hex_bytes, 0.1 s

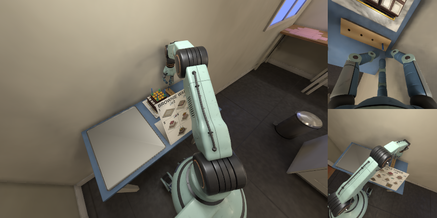R 41 586 710, -2 100 2, -52 -2 85, 16, tips 0 -16 146, 13 8 146, -14 8 147. Base. Camera 700, 0 80 60, 100 0 0

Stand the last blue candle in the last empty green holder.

8047FA820800800800E39800800800800800800800800800800800800
